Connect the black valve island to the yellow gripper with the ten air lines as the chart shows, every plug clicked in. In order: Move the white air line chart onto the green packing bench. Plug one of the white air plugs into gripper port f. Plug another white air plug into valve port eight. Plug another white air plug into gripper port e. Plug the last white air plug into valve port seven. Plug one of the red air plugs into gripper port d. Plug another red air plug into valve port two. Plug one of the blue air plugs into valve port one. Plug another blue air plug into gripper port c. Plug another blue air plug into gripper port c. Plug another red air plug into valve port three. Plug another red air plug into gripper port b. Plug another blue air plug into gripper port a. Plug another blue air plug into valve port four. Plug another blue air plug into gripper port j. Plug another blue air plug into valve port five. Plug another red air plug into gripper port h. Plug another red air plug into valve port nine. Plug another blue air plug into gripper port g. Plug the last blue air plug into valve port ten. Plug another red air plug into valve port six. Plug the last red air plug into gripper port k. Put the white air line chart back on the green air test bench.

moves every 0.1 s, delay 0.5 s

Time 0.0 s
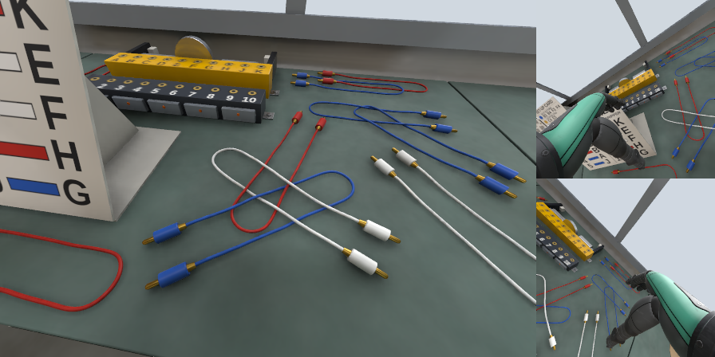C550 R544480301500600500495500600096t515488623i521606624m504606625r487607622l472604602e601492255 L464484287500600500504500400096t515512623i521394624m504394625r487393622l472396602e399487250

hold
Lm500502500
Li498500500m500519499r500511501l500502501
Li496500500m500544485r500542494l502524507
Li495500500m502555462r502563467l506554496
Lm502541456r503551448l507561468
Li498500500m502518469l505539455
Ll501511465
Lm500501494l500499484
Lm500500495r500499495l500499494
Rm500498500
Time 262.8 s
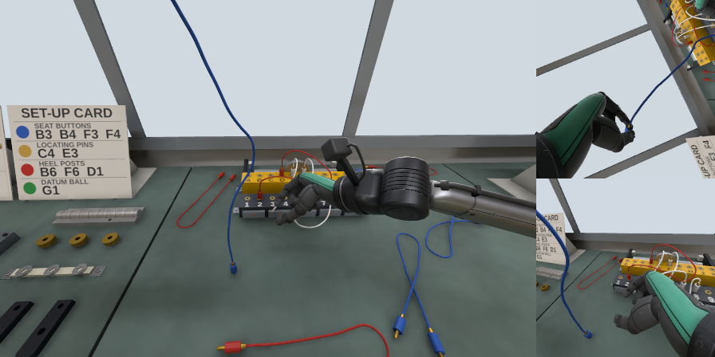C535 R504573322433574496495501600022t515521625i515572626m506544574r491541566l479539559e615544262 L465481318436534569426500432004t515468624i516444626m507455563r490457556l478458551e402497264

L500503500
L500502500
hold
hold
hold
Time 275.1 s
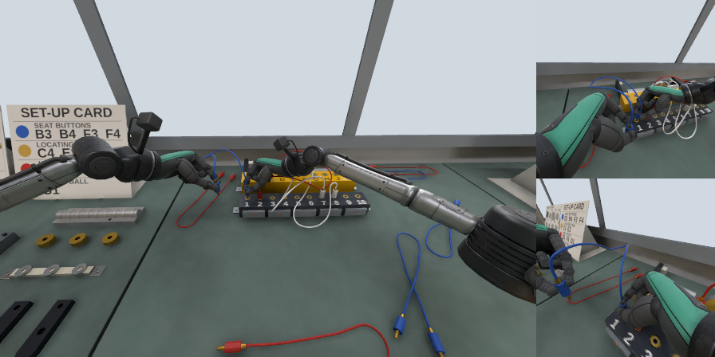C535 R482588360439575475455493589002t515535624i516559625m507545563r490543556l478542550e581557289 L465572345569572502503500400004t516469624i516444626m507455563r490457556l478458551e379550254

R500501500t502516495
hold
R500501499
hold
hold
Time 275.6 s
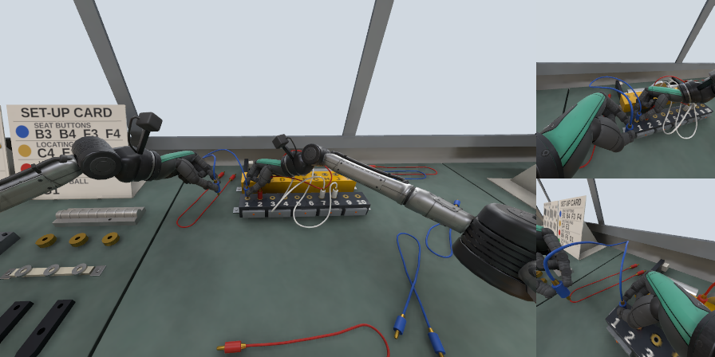C535 R482589360439574471455498589002t515535624i516559625m507545563r490543556l478542550e579557289 L465572345569572502503500400004t516469624i517444626m507455563r490457556l478458551e379550254

R500503500
R500505499t501513496i502487495
Rt501511497i502488496
R500503499500500499500t501510497i502489497
R500503499502500494500i502490497
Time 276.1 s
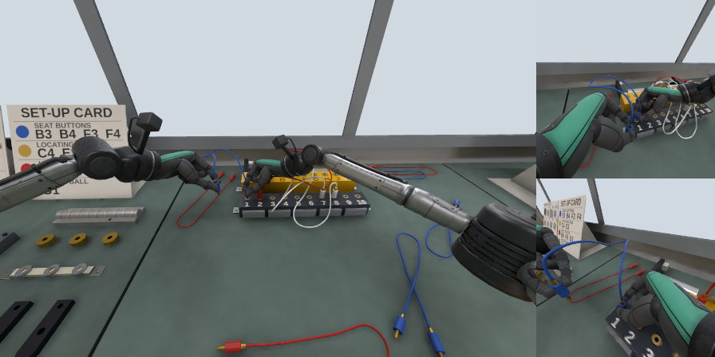C535 R482590360439574471455498589002t515535624i516559625m507545563r490543556l478542550e579557289 L465572345569572502503500400004t516469624i517444626m507455563r490457556l478458551e379550254

R499502499505500489500t500509497i501491497
R498501499506500487500e498481505
R498500498506500487500t500509498l501500501
R498500498506501486500
R498500499507501486500t500508498i501492498r500500501
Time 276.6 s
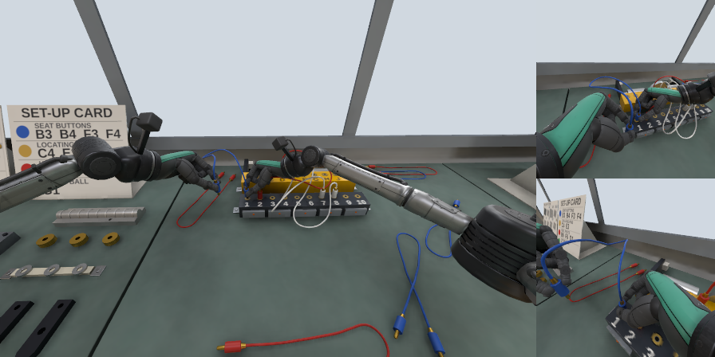C535 R482590360439574471455498589003t516534625i516559625m507545563r490543556l478542550e579557289 L465572345569572502503500400004t516469624i517444626m507455563r490457556l478458551e379550254

R497500499507500487500
R498500499506500488500m500500501
R500501500502500495500t499509497l500499500
R501501500498500503500
R502501500498500505500
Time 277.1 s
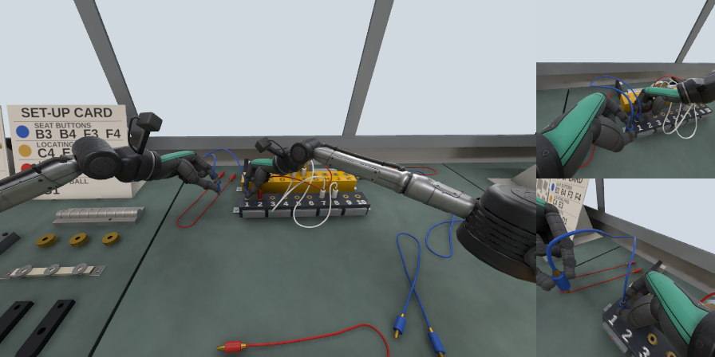C535 R482591360457588480455499589003t516534625i516559625m507545563r490543556l478542551e578549292 L465572345569572502503500400004t516469624i517444626m507455563r490457556l478458551e379550254

hold
hold
hold
hold
Lt503484495
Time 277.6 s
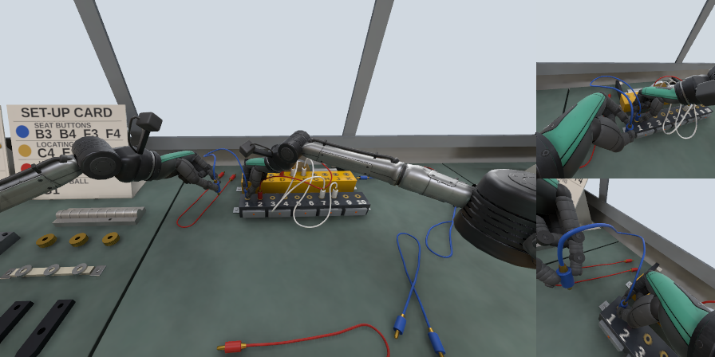C535 R482591360469594486455499589002t516535624i516560626m507545564r490543557l478541551e576545293 L465572345569572502503500400004t516469624i517444626m507455563r490457556l478458551e379550254

R500501500t501517495i503483494m500499502r500499501l501500501
Rt503528488i506472487
R500504500t504536482i507465481m500500501
R500508500m500501499r499501499
R501511500m500501498l500501499
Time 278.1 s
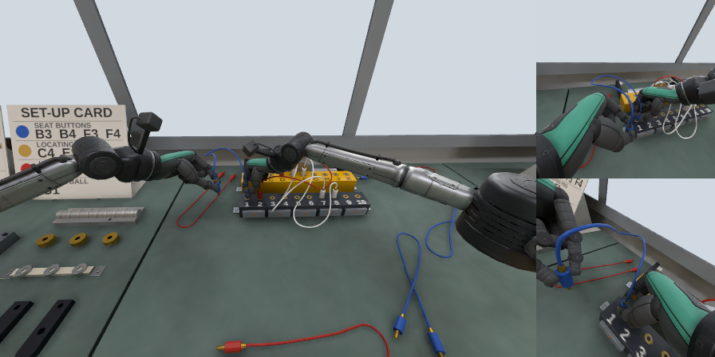C535 R482591360467593485455498589002t515535624i516560626m507545564r490543557l478541551e577546292 L465572345569572502503500400004t516469624i517444626m507455563r490457556l478458551e379550254

R501513500i507465481
R501513501499500499500r500500499
R501513502
hold
R502509501
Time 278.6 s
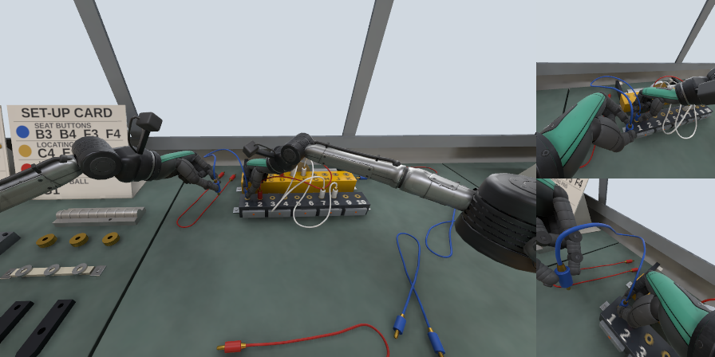C535 R482592360466593486455497589000t516537624i516559626m507545565r490542557l479541552e577546293 L465572345569572502503500400004t516469624i517444626m507455563r490457556l478458551e379550254

R502509500
R502509499
R501509499
R500509500
R500507500
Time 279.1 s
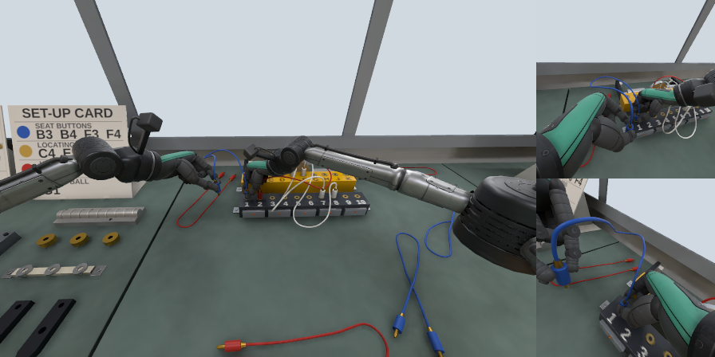C535 R482593360466593486455497589000t518537624i516559626m507545563r490543556l478542551e576547293 L465572345569572502503500400004t516469624i517444626m507455563r490457556l478458551e379550255

R500503500
R500501500
Re500496500
hold
hold
hold
